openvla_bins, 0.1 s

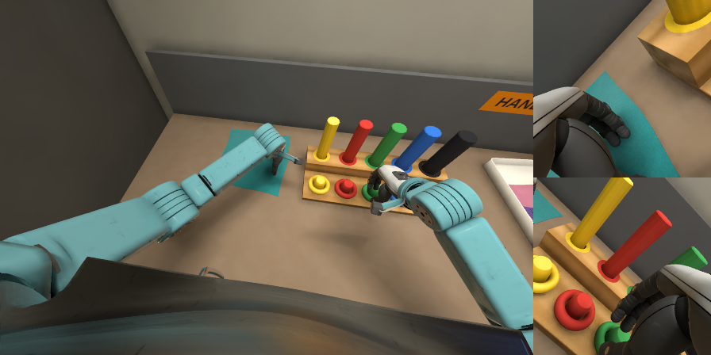R 291 41 555, 1 46 89, 15 -88 46, 24, tips 15 27 125, 21 67 125, 4 66 126. L 35 -42 732, -3 64 77, -21 75 -63, 46, tips 15 -16 125, 21 -77 125, 4 -78 125. Base. Head 9 57. Camera 1412, 0 -54 -84

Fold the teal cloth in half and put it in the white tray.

121 126 129 128 128 128 70 128 126 128 128 130 127 128 130 128 128 124 122 128 128 128 132 128 130 128 128 126 128 128 126 128 128 128 128 128 128
